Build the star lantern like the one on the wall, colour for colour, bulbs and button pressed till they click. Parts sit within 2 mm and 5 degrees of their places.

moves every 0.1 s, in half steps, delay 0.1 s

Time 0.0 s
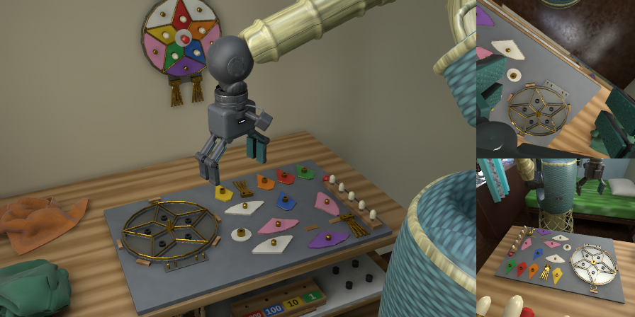C530 R489633473500600501425500434112e600541508

hold
B500500494
B500500480
B500500466
B500500463
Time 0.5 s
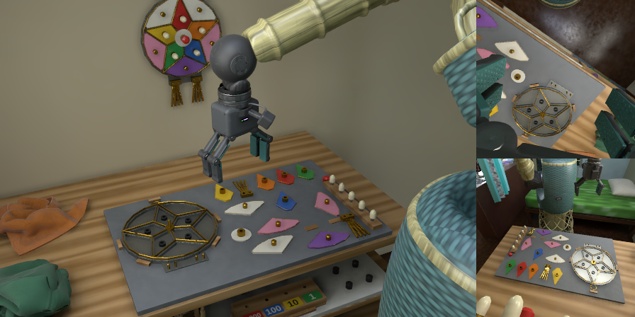C530 R492633477500600501422501437112e603541507

R502500501 B500500474
hold
R495500497
hold
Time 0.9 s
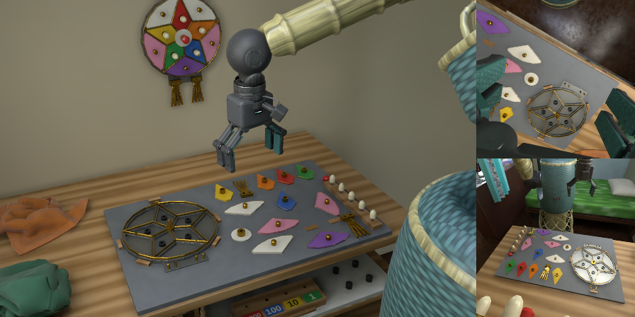C530 R497633484500600501418500442112e612541507

hold
hold
hold
hold
R500500502502500500500
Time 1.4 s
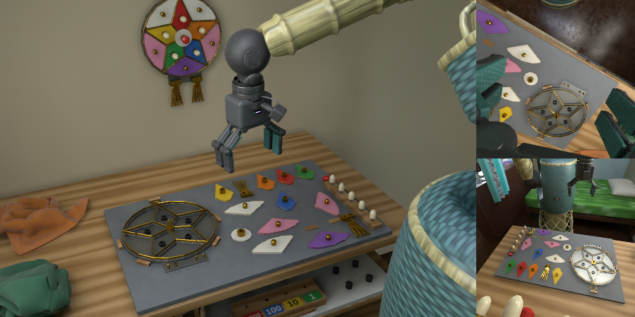C530 R497633484500600501418500442112e611541507

R504502507506502499500e500498498
R510504514514502497500e501498498
R513506521520504497500e501496494
R515506529528506497500e502494489
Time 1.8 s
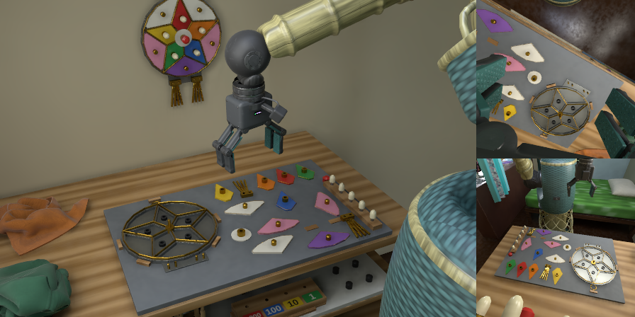C530 R498633485501600506418504443112e611541507

R517504537534508498500e501492487
R518500543541508500500e501492485
R515492548546508503500e502490483
R514484548549508507500e502490481
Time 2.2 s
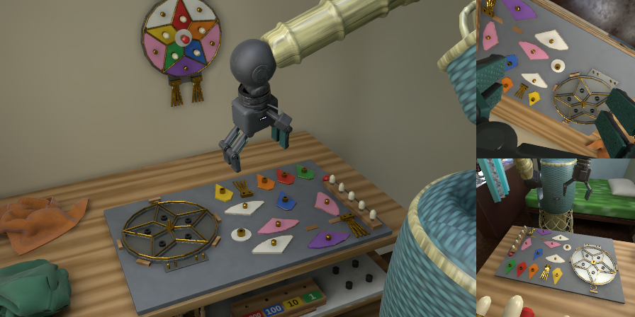C530 R502634493503596529415518450112e611540504

R509476547549508509500e502488481
R504468544550506513500e499488480
R499462539549504517500e499490480
R497460530546502520500e500490482
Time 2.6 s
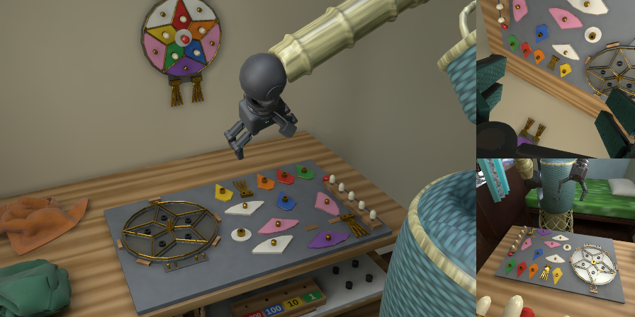C530 R504629504499580560411527463112e612538501

R495460522542502521500e500492482
R494462516538500520500e498492484
R492466510531498517500e499494486
R493470506522498515500e500494490
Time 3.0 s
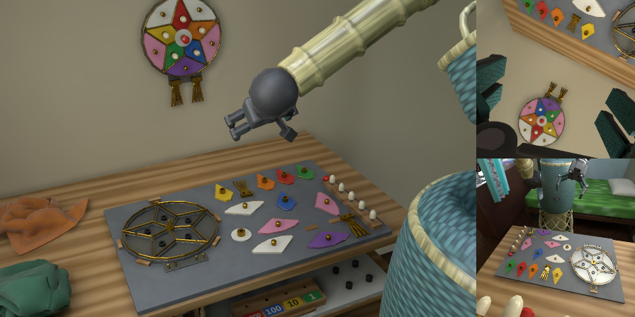C530 R503621509490557581407523472112e612536498

R497480503515500511500e501498494
R498488500510500506500e499498496
hold
hold
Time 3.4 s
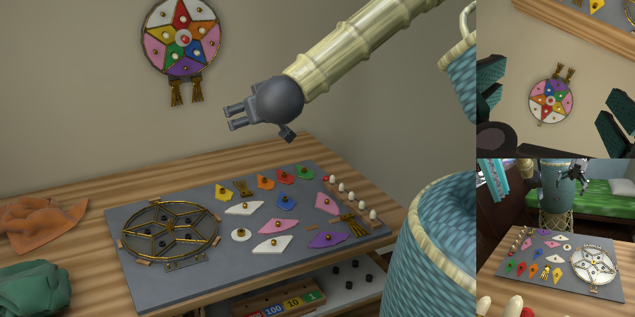C530 R502616510485546588405519474112e612535496

hold
hold
R501504506498500499500
R502514518494502493500e502504508
R507528537489504486500e501508514
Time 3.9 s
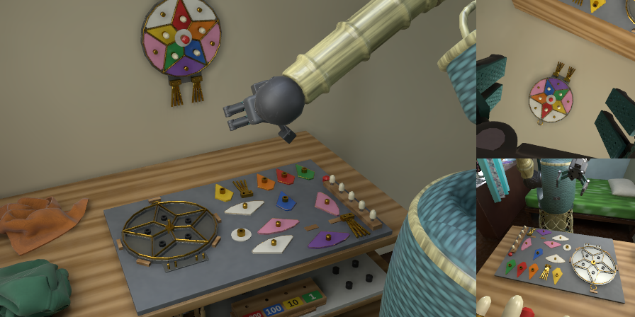C530 R502616510485546588405519474112e612535497

R512542553481506482500e502512524
R518556566474506477500e506516535
R525568578467506475500e506520542
R529580588461506474500e507524548
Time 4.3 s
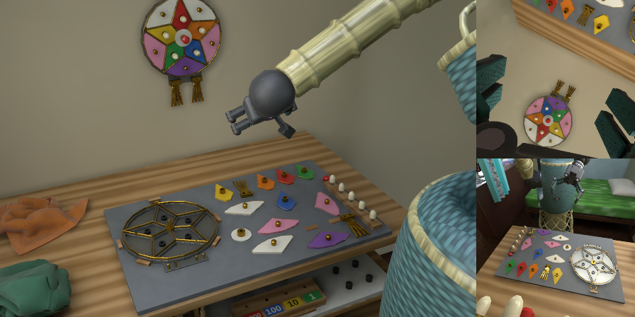C530 R504625521495558581407528474112e613538501

R533588595458504477500e510528551
R540596597454502478500e511534555
R544600598451502483500e513538556
R546600600450502489500e514538558
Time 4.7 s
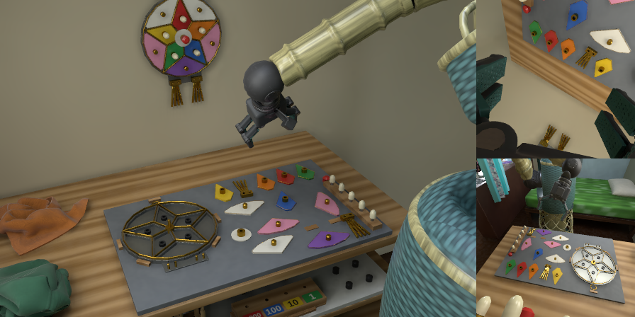C530 R512644541510580560412535467112e614544512

R550600599453502495500e515540556
R552598599457502500500e517542556
R554596598460500505500e518542551
R554590596465500510500e517540547
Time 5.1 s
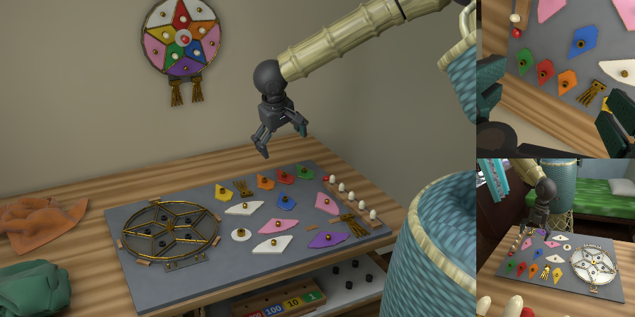C530 R522666563515595528414527457112e617553525

R554582590472502513500e516538543
R553572586480502513500e517536537
R551564578486502511500e514532532
R547554567490502511500e512526526
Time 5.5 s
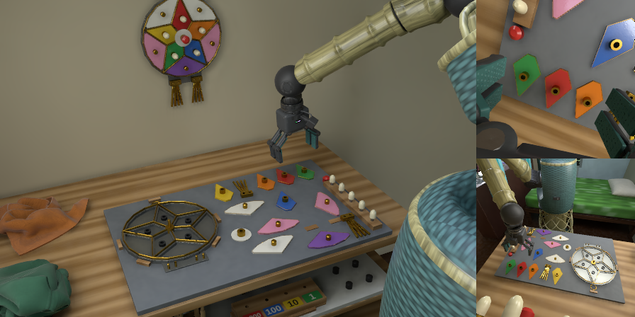C530 R534684583507600507412509454112e621562535

R540542554494502508500e509520520
R530530540496502507500e508514515
R520520524e504508507
R509508510
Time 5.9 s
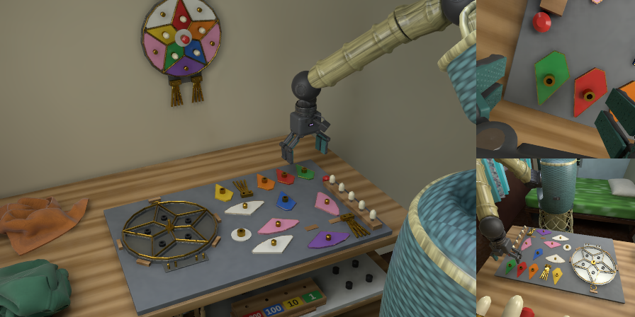C530 R543694596501600500411500455112e623567540

hold
hold
hold
R500500500500502500460
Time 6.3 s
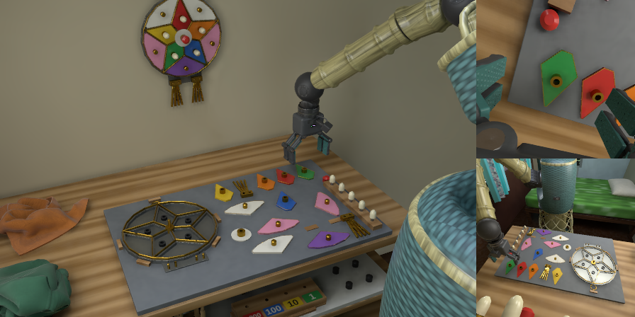C530 R544695597500600500411500455112e623567540

R498502500500502500460
R497508503500500500460
R495514503500500500460
R495520503500500500468
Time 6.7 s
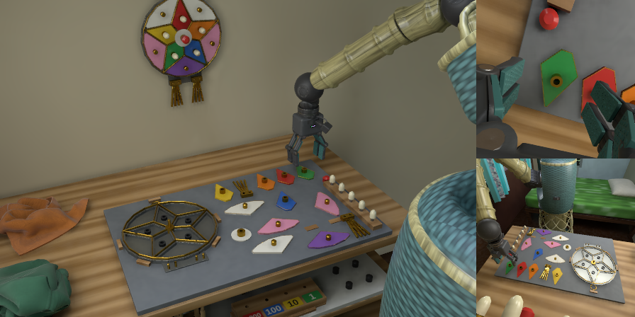C530 R544695598500600500411500455071e623568540

R496526501
R498528500
R500526500
R500522500
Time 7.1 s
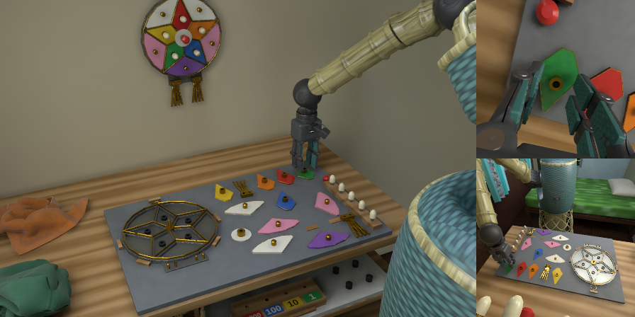C530 R543701598500600500411500455040e620570542

R500516500
R500510498
R500504498
hold
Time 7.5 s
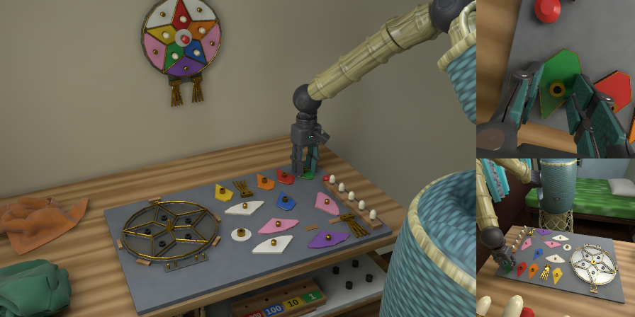C530 R543704599500600500411500455040e619572543

R500502500500502500460
hold
hold
hold
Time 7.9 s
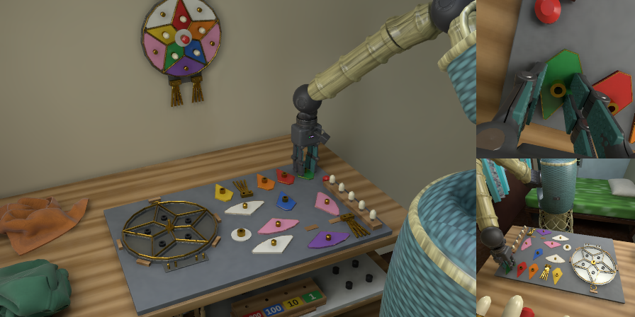C530 R543704599500600500410500456022e619572543

R498502499
hold
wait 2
R495482497
R490464492500498502500
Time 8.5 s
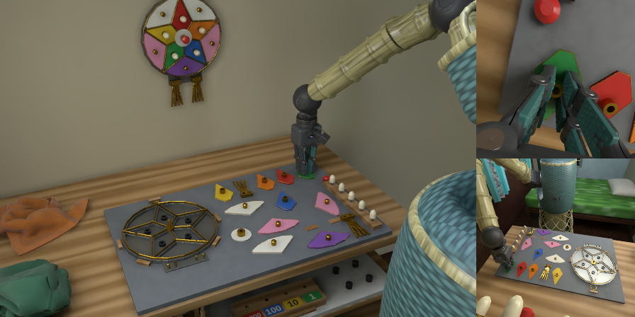C530 R543704599500600500410500456012e619572543

R477448481500488500500e511480485
R461444466500478500500e502480483
R441450450500468500500e488480482
R425460436500458500500e476486485
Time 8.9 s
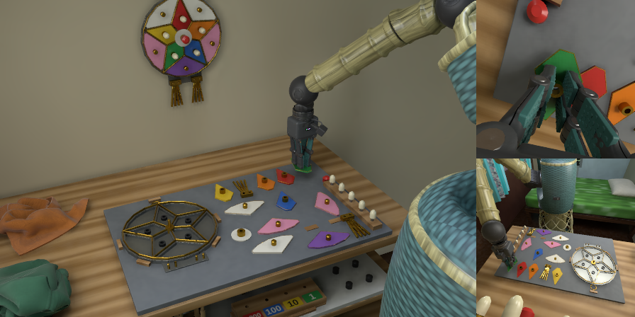C530 R538695595500600500414500449012e620568540

R417470429500450500500e471494490
R417478429500444500500e468502495
R417484429500440502500e467508500
R417488429500438502500e464512502
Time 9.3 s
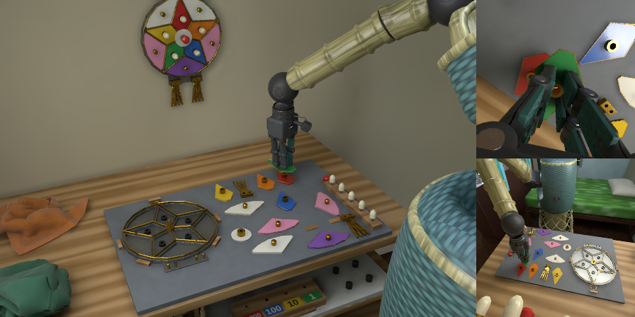C530 R521688580501600500437501422012e614566537

R417490429499438502500
R420492433498436500500
R423496436500436500500
R425496436500436502500e458524506
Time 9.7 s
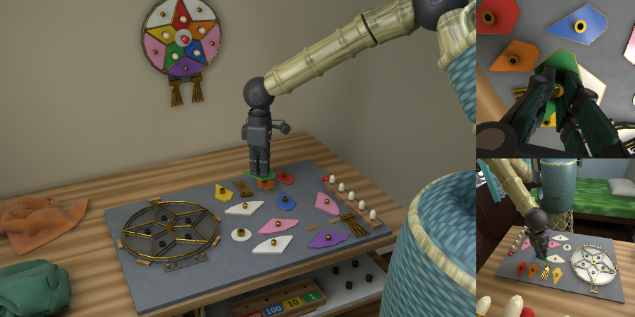C530 R504686565500600500480500402012e605569537

R425498434499438502500e459528508
R427500437499438502500e454528505
R425502436500436502500e449528502
R423500434500436502500e444530499
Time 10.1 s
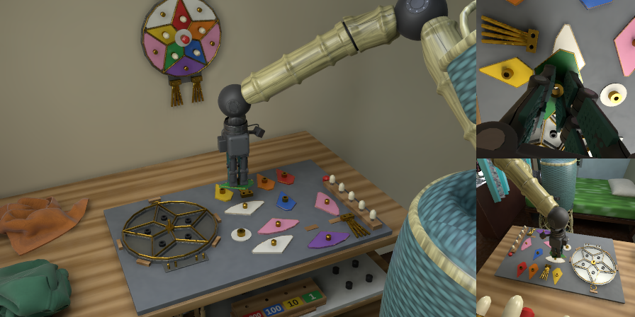C530 R488686551500600500527500404012e595574538

R420500433500436500500e439532496
R418502433500438500500e437534492
R417504429500440502500e434536489
R417506427499440502500
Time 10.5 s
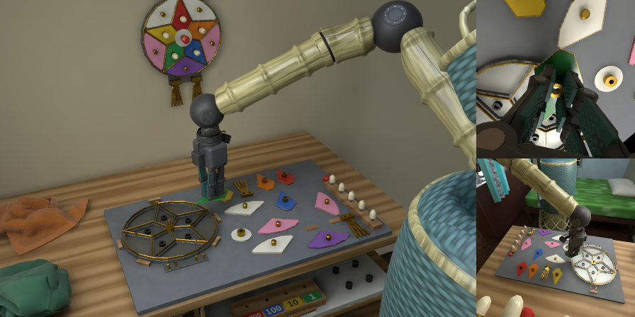C530 R471686536501600500568500427012e581581537

R415508428499444502500
R415510430500450502500
R425514434500460502500e430536473
R435516443500470502500e441536477
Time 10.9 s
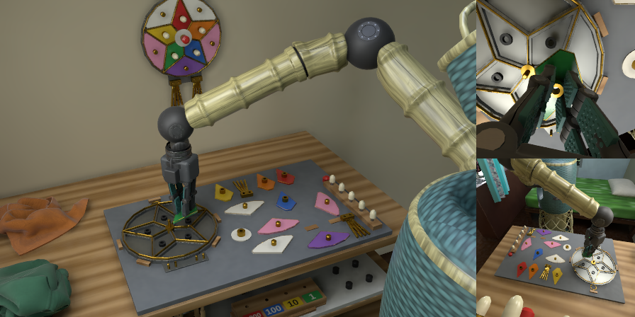C530 R452688520500600500592500461012e565589532

R453522460500480500500
R469524474500490500500
R484516485
hold
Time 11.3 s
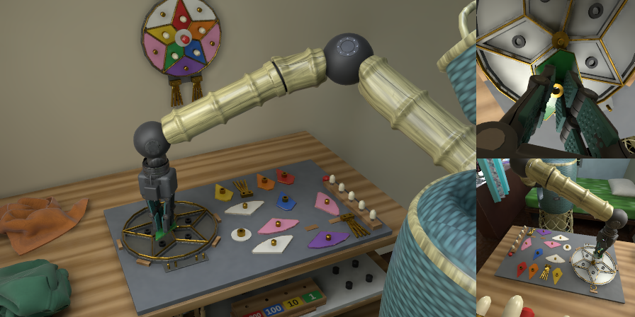C530 R442693511501600500597499477012e554595527

hold
hold
R498514499500498500500
R493526497500496500500
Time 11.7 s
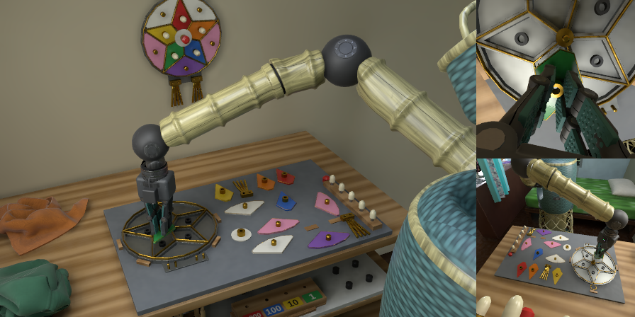C530 R441693510500600500597500477012e554595527

R493530497
R496522499500498500500
R500516500
R500514500
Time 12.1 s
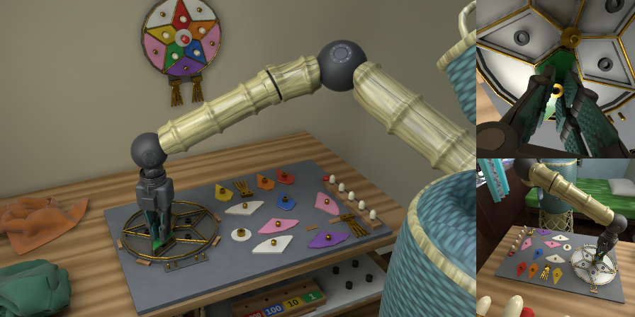C530 R440699510500600500598500479012e552599527

R500514498
R500512498
R502512500
R502514500
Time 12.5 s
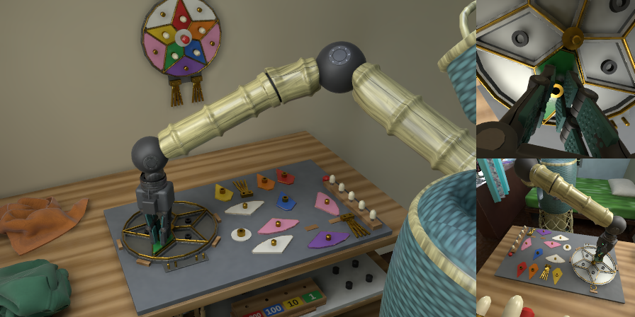C530 R440701510500600501598500479012e551599527

hold
R500512500498500499500
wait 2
R500506500
R500500500e502510508
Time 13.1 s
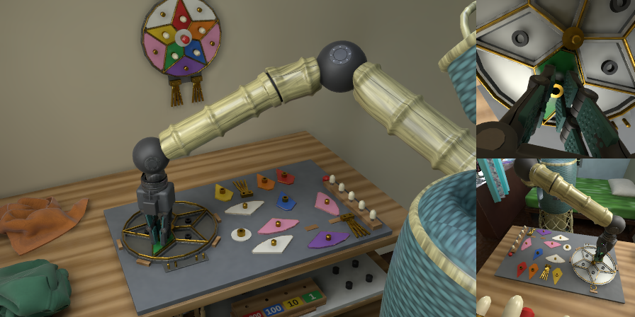C530 R440701510499600501598501479012e551599527

R500494500
R500488500
R502488500
hold
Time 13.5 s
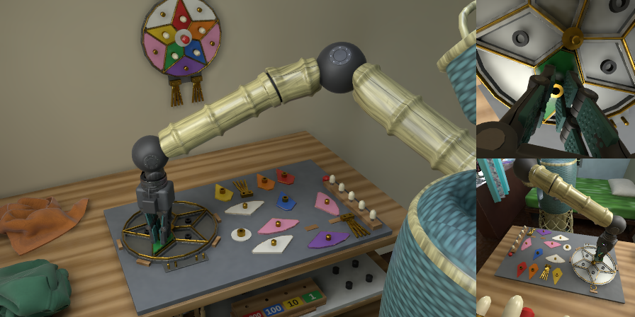C530 R440700510500600500598500479012e552599527

R500500500
hold
hold
R501500498
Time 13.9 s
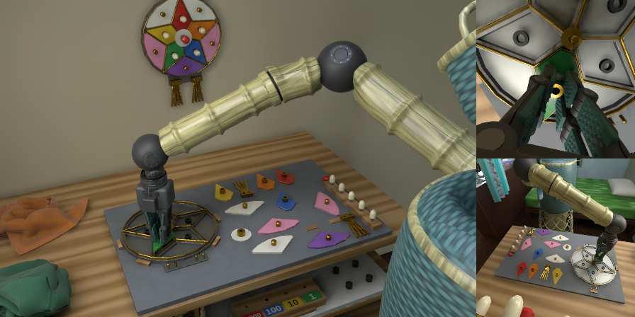C530 R440699510500600500598500479012e552599527

R501502498500498500500
R502506500
R502508500
R500510500
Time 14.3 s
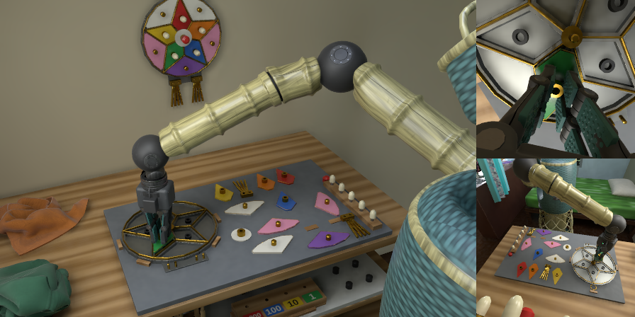C530 R440700510500600500598500480012e552599527

R500510500
R500512500
R500510500
hold
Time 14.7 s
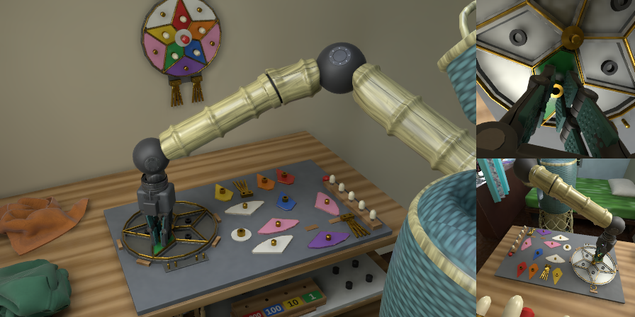C530 R440702510500600500598500480012e551600528

hold
R500504500500500500514
hold
hold
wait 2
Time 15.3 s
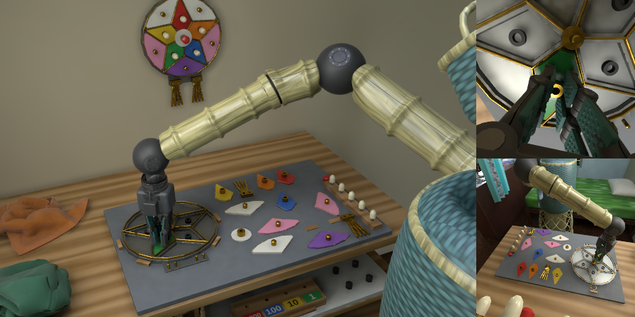C530 R440702510500600500598500480012e551600528

hold
hold
hold
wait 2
R500488500
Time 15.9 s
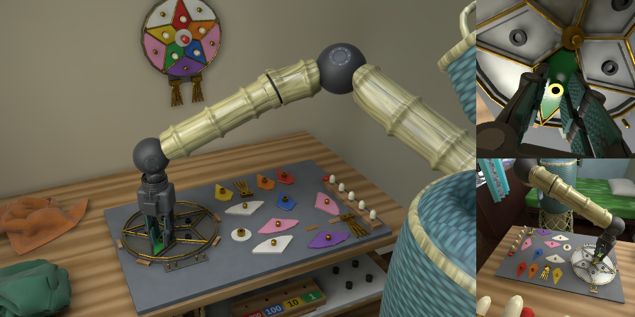C530 R440702510500600500598500480026e552600528

R504472501502500500513
R521460509
R542460523e544470522
R567470538e565472538
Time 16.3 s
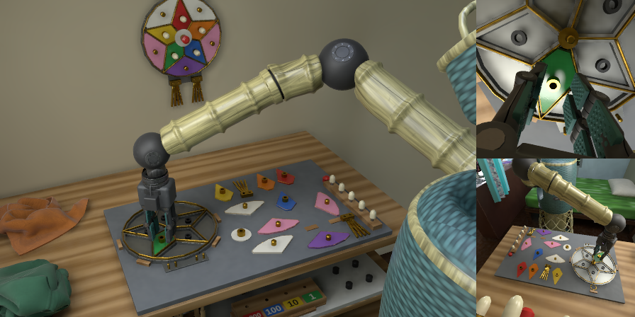C530 R442697510500600500598500480040e554597528

R581482547500498500500
R588488549
R592492548500498498500e584478542
R592496550500498498500e586486541
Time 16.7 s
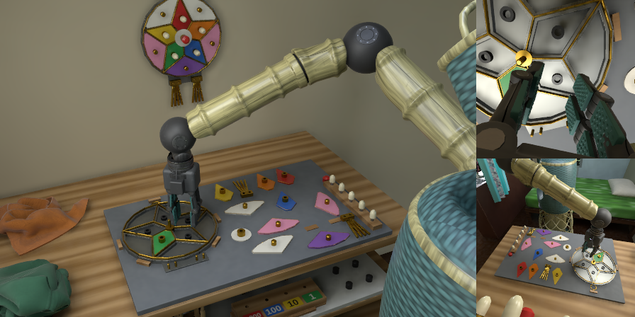C530 R460692521499600501598501481040e574589538

R593498552498496499500e587488539
R590498551e586488535
R590496551500498500500e587488531
R592500550502498500500e587492529
